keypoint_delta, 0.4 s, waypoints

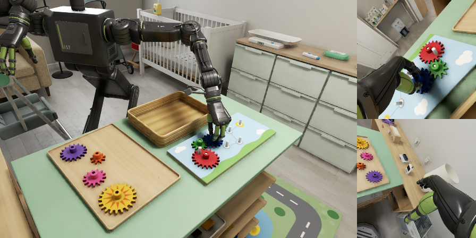R -538 320 787, 0 100 0, -18 0 -98, 96, tips 15 -12 123, 21 106 124, 4 106 125, -13 107 122, -28 104 102. L 166 559 730, -1 100 -2, -41 1 91, 15, tips 14 -31 124, 23 -61 125, 6 -61 125, -10 -43 56, -22 -42 51. Camera 605, 3 55 83, 100 -5 0

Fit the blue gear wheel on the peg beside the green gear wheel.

R500500500500500500500500500 L500502500506500487493501514t501495498i499503499m500503499r500501500l501501500
